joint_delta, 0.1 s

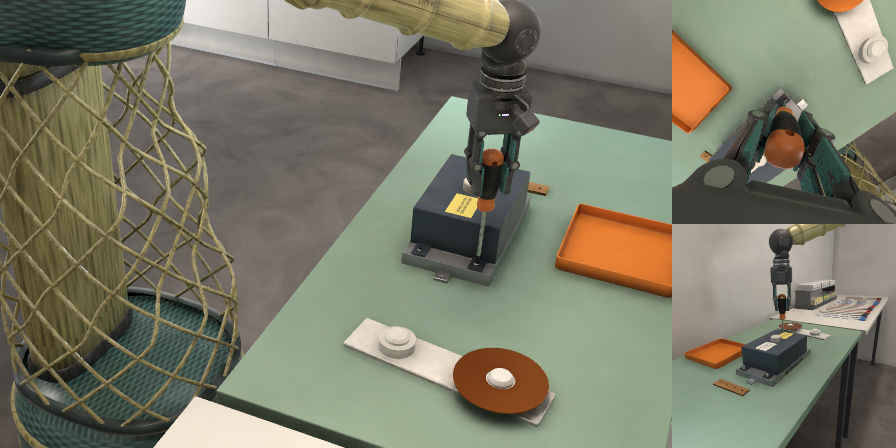R joints 99 33 62 87 -80 -68 -70, 834 -152 1011, 0 1 -100, -86 -51 0, 30. Torso joints 811. Camera 1088 -1362 1701, -32 78 -54, 92 40 3

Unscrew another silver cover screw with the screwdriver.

R506497488500505509755491 T502
